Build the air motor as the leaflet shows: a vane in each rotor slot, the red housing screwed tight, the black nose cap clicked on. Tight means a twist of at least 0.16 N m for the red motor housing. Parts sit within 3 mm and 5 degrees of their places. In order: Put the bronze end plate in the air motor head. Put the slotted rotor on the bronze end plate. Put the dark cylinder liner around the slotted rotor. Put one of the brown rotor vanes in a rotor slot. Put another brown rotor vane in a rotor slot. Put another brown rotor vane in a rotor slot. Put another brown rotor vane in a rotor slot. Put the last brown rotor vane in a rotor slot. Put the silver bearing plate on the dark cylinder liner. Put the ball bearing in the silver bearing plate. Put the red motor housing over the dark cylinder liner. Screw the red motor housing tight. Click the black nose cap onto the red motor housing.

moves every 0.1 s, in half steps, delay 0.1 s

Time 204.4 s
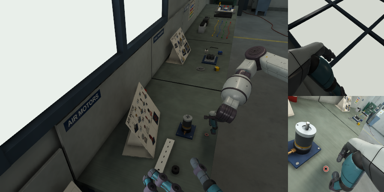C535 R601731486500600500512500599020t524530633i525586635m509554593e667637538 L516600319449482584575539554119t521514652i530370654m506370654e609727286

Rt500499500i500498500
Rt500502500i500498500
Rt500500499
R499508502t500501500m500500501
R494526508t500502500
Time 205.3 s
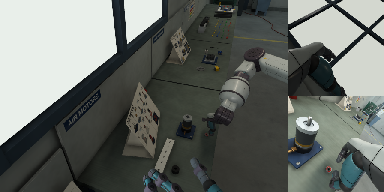C535 R600740488501600500512500599017t524532633i526583635m508554592e666640537 L516600319449482584575539554119t521514652i530370654m506370654e609727286

R498544507e494520495
R501536502e494518495
R499522502e494510495
R500512500
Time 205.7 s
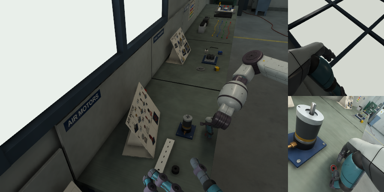C535 R599748489500600500512500599016t524533633i526584635m508554593e664644536 L516599319449482584575540554119t521514652i530370654m506370654e609727286

hold
hold
hold
R502502499
R502504499
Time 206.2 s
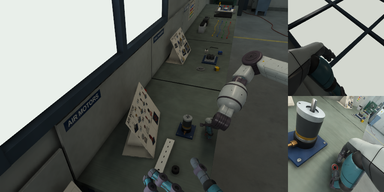C535 R599749489500600500512500599016t524533633i526584635m508554593e664644536 L516600319449482584575539554119t521514652i530370654m506370654e609727287

R500506500
R498506501
R500508500
R500508500
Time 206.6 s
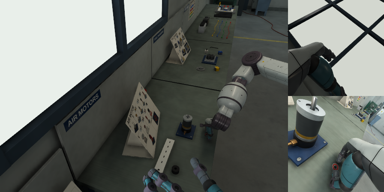C535 R599750489500600500512500599016t524533633i526584635m508554593e664645536 L516600319449482584575539554119t521514652i530370654m506370654e609727287

R500508500
R498508501
R500506500
R500500500i500500501
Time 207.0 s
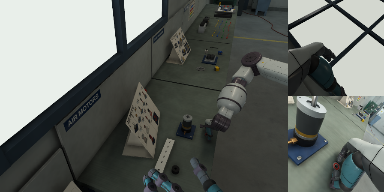C535 R599751489500600500512500599016t524533633i526583634m508554593e664645536 L516600319449482584575539554119t521514652i530370654m506370654e609727287

hold
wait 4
R500498500i499501501
hold
R500498500
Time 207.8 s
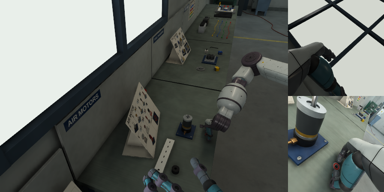C535 R599751489500600500512500599016t524533633i525584636m508554593e664645536 L516600319449482584575539554119t521514652i530370654m506370654e609727287

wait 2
Rt500501500i501497499
Rt500505500i501494499
hold
Ri501495500
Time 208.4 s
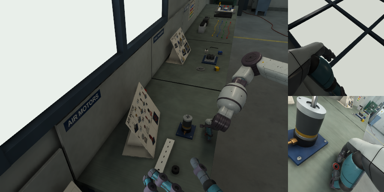C535 R599751489500600500512500599012t524535633i526580635m508554593e664645536 L516600319449482584575539554119t521514652i530370654m506370654e609727287

Ri501495500
Rt500498500i500499500
Rt500500499i500498499m500500497
Rm500499496
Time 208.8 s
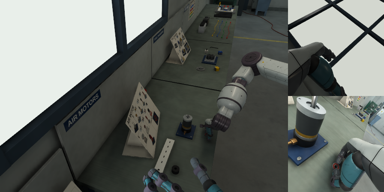C535 R599751489500600500512500599010t524536633i527577635m508554593e664645536 L516600319449482584575539554119t521514652i530370654m506370654e609727287

Rt500504499i500497499
Ri500497499m500500496
hold
Ri501496499m500501497
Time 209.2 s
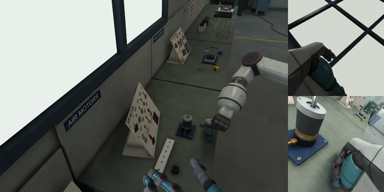C535 R599751489500600500512500599008t524537633i526577635m508554588e664645536 L516600319449482584575539554119t521514652i530370654m506370654e609727287

hold
R500500500
R500494500
R500488500
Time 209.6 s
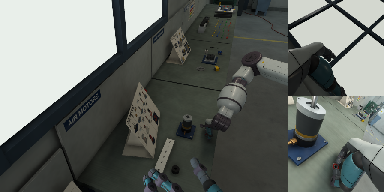C535 R599750489500600500512500599008t524537633i527576635m508555586e664645536 L516600319449482584575539554119t521514652i530370654m506370654e609727287

R500478500t501504499
R498470501500498500500
R494454502500492500500t501506498i501495498m500500498
R488438503500486500500t500504499i500496499m500500496e513462509
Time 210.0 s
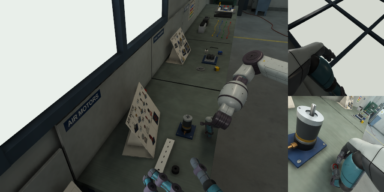C535 R598744490500600500510500600008t525537633i527576635m508555585e666642537 L516600319449482584575539554119t521513652i530370654m506370654e609727287

R474420510500480500500e515450510
R458408514499474498500t500505498m500500497e517444509
R444404521499468498500e519444509
R433406526500464500500t501504498e518446505
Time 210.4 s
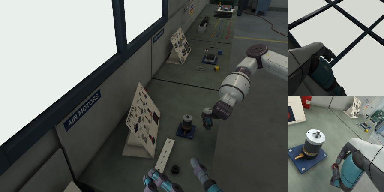C535 R590725492500600500492500600007t524537634i526576636m508555581e670631539 L516599319449482584575540554119t521514652i530370654m506370654e609727287

R426416530500464500500i501496498e514454504
R420424532501466502500e506458500
R419446530500472500500t500505498i501495497m500501499e496472499
R425464528501478502500t500506498i501494497m500501498e489480497
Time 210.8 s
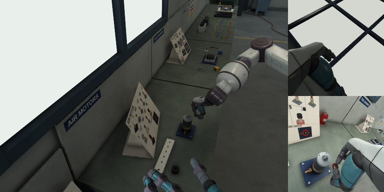C535 R574710498501600500468500595008t525537633i527576636m508555581e671623539 L516599319449482584575540554119t521514652i530370654m506370654e609727287

R449504519501486502500
R474530510501492502500t500508497i501493497
R492528502499496502500i501492496
R501512502
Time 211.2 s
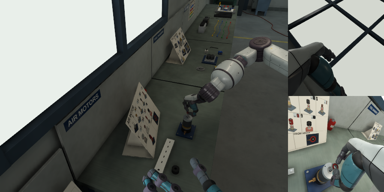C535 R567713501501600500461500592008t524537634i526576636m508556579e668623539 L516600319449482584575539554119t521514652i530370654m506370654e609727286

Rt501506497i501494497m500500499
Rt501504498i501496498
Rm500500501
hold
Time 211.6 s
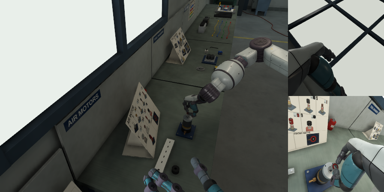C535 R567713501500600500461500592008t525537633i527576636m508556579e669624539 L516600319449482584575539554119t521514652i530370654m506370654e609727286

R498502501503500497500t500504499
R499504502508500493500
R499506502508500493500
R498506501505500494500
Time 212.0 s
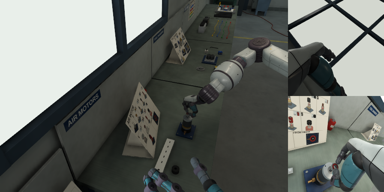C535 R567714501503600504461498592008t525537634i527575636m508556580e666624538 L516600319449482584575539554119t521514652i530370654m506370654e609727286

R500506500
R500506500
R500506500
R500506500
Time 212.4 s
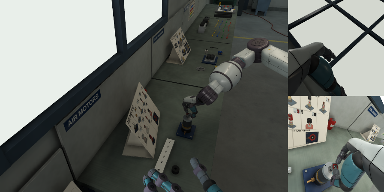C535 R567715501504600504461498592008t525537634i527575636m508556580e665624538 L516600319449482584575539554119t521514652i530370654m506370654e609727286

R500506500
R500510500
R500510500
R500512500
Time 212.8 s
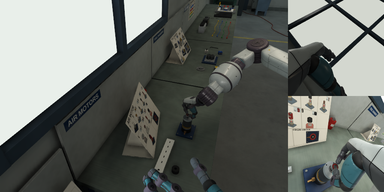C535 R567717501504600504461498592008t525537634i527575636m508556580e664625538 L516600319449482584575539554119t521514652i530370654m506370654e609727286

R500512500
R500512500e495500497
R500512500e496498499
R500510500
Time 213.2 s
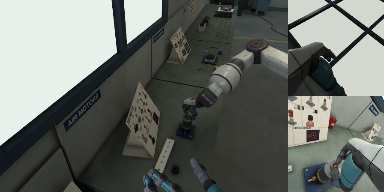C535 R567719501504600504461498592008t525537634i527575636m508556580e664625537 L516599319449482584575540554119t521513652i530370654m506370654e609727287

R500514500
R498506501
R500506500
R500500500t501505498 L500500500
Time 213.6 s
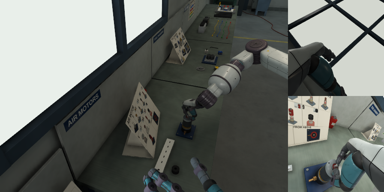C535 R567721501504600504461498592008t524537634i527576636m508556580e663626537 L516600319449482584575540554119t521514652i530370654m506370654e609727286

Ri501495498
Rm500500499
hold
hold
hold
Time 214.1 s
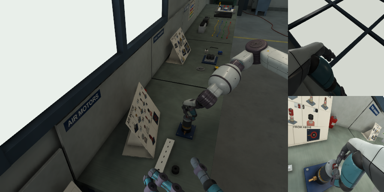C535 R567720501504600504461498592008t525537634i527576636m508556579e663626537 L516599319449482584575539554119t521514652i530370654m506370654e609727286

Rt500504498i500496498
Rt500501500i500499500
R500500500t500499500i500501500
hold
Rt500498500i500502500
Rt500497500i499505500m500499505
Rt500494500i499507499m500498509
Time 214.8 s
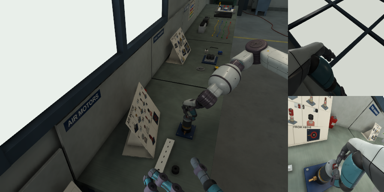C535 R567720501504600504461498592010t524536634i527577636m508556579e663626537 L516599319449482584575539554119t521514652i530370654m506370654e609727286

Rt500497500m500498509
Rm500500507
Ri500501500m500501505
hold
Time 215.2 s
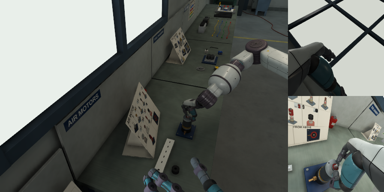C535 R567720501504600504461498592016t524532634i526583635m508554590e663626537 L516599319449482584575539554119t521514652i530370654m506370654e609727286

Rm500500502
hold
Rm500500501
hold
R500496500
R500478500
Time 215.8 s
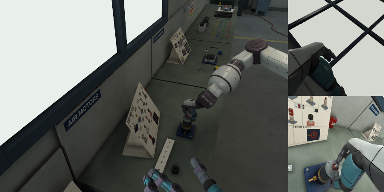C535 R567720501504600504461498592016t524532634i526584635m508554593e663626537 L516599319449482584575539554119t521514652i530370654m506370654e609727286

R500458500
R500450500
R500456500
R500474500
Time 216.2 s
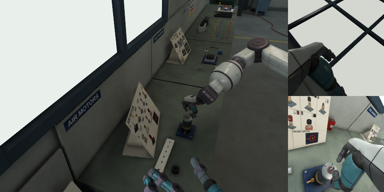C535 R567711501504600504461498592016t524532634i526584635m508554593e666623538 L516599319449482584575540554119t521514652i530370654m506370654e609727286

R500492500
hold
hold
Ri500500501
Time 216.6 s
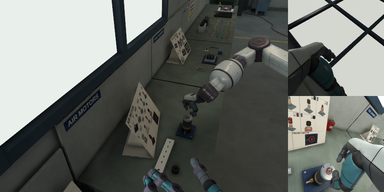C535 R567710501504600504461498592016t524532634i526584635m508554593e666623538 L516600319449482584575539554119t521514652i530370654m506370654e609727286

Rt500497505i499506508m500500506
Rt500483516i501521518m499505527
Rt501467519i505536518m498532552
Rt499464513i508536509m500562553
Rt498472503m501569531
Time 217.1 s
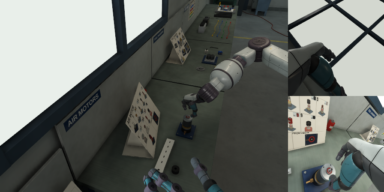C535 R567710501504600504461498592064t525508652i528615655m506570636e666623538 L516599319449482584575539554119t521514652i530370654m506370654e609727286

Rt497486499i504509498m503540508
Rt498493498m502520499
Rt499497499
Rm500505500
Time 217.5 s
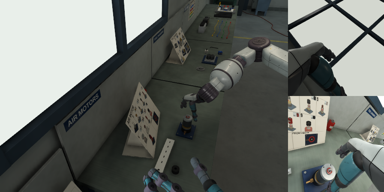C535 R567710501504600504461498592119t522487652i533628654m509627654e666623538 L516599319449482584575539554119t521514652i530370654m506370654e609727286

hold
hold
R486476517501490498500t500506501i500499500m500498500e504480501
R471452536504478493500t500510501i500495500m500494500e508466500
R454438557507468488500t500512501i500493500m500491500e510462499
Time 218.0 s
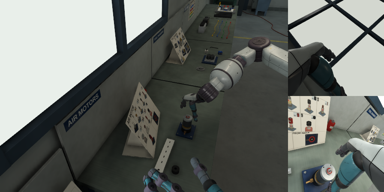C535 R565707504505600505456497590117t522490653i533625655m509629654e667619538 L516600319449482584575539554119t521514652i530370654m506370654e609727286

R444440571510460485500t500511500i501493499m500490500e506466498
R435446582511454482500t499506500m500490500e499472498
R431450585514450483500t499505500i500495499m500489500e497476497
R430454588518446484500t500504500m500495500e494478495
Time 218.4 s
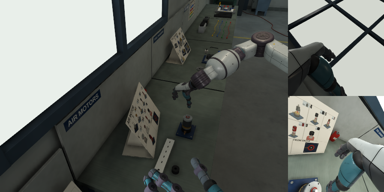C535 R553696519514598515432499573094t521502653i534616655m509617654e666613538 L516600319449482584575539554119t521514652i530370654m506370654e609727286

R432458587521444486500t500504500i500496500m500495500e494480495
R436468586521442487500t500501500i500501500m500499500e493486496
R436472586522442491500t500505500i500499500m500497500e495490497
R436478586525442493500t500501500m500499500e495496497
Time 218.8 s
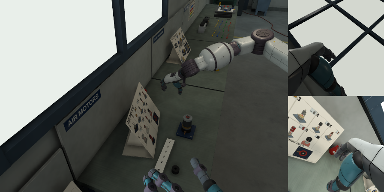C535 R539687537515593535408500540086t521505653i534613655m509611654e664609536 L516600319449482584575539554119t521514652i530370654m506370654e609727286

R436488586525442495500t500501500i500501500e489504497
R436496588525442499500t500498500i500497500e487508498
R437510590525442501500t500499500e487516498
R437524592526442503500i500497500e478524496
